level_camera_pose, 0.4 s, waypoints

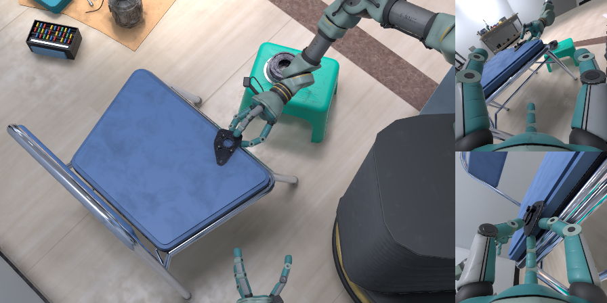R 31 1410 625, -69 7 -72, 5 100 5, 30, tips 0 -23 147, 20 12 146, -20 12 146. L 67 1405 289, -3 7 100, 100 -1 3, 142, tips 0 82 147, 71 -41 147, -71 -41 147. Camera 1878, 0 92 38, 100 0 0
R508853406431507428505600505030t500500500i500500500m500500500 L517851322497507600600499503142t500500500i500500500m500500500

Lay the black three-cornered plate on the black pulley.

R507852406431507428505600505029t500502500i499499500m501499500
